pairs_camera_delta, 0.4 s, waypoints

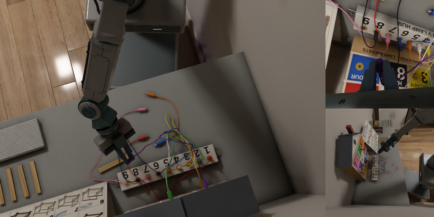R -106 153 1159, 38 75 55, 76 -59 28, 11. Camera 1309, -1 -21 -98

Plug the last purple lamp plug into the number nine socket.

position x=-5 y=+83 z=+28 rotation rx=-2.2 ry=+15.1 rz=+18.9 grip=-11
